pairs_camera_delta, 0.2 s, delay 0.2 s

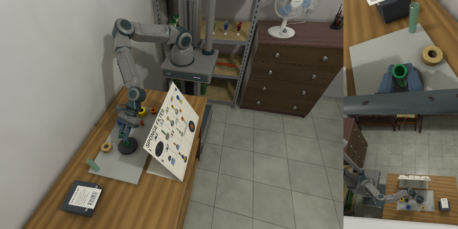R -244 113 894, -34 93 14, -84 -37 40, 20. Base. Camera 824, -9 -66 -75

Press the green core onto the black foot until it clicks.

position x=+1 y=+16 z=+16 rotation rx=+1.9 ry=+0.7 rz=-0.9 grip=-8 | base forward=+0 left=+0 turn_left=+0.0
